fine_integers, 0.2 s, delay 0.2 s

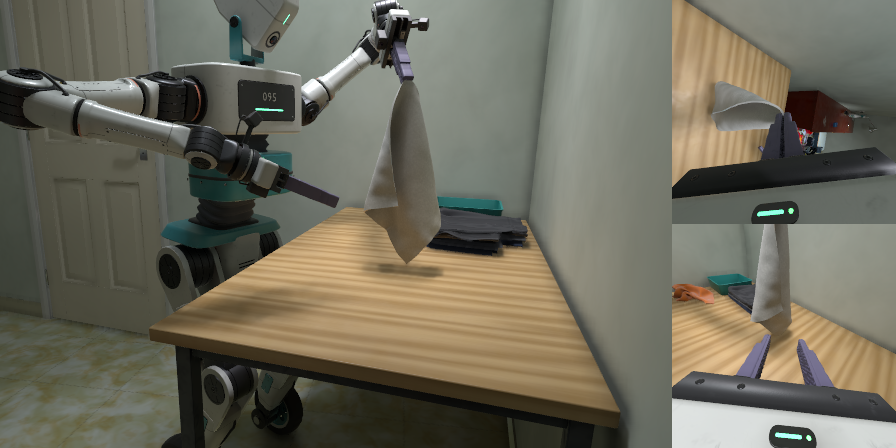R 443 -139 971, 44 80 -40, 87 -50 -4, 50. L 501 76 1222, 53 -50 -68, 49 -48 73, 3. Base. Camera 997 -857 1120, -58 79 -22, 80 59 2
44298,-13860,97125,-19414,-10963,-12468,4995,50110,7603,122226,21712,9179,4120,290,0,0,0

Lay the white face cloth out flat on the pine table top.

44351,-12664,96990,-18201,-11528,-12223,4994,49612,7681,122228,22311,7496,3365,506,-2,1,-1
